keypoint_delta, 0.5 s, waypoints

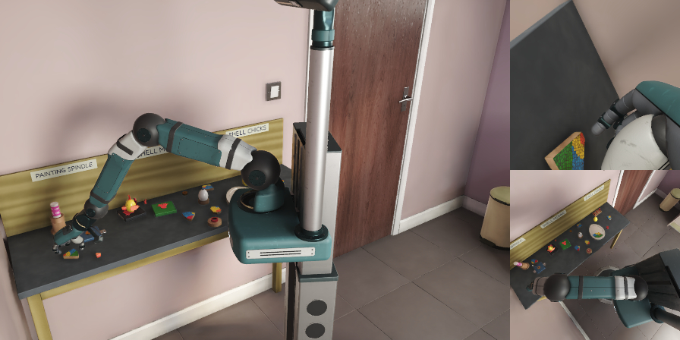R -657 892 1274, -16 89 43, -94 0 -35, 37, tips 15 11 125, 15 82 125, 6 43 74. Base. Camera 924, 0 42 91, 100 0 0

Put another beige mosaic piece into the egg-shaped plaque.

R500515499504500501495500498t500500500m500500500 B500500500
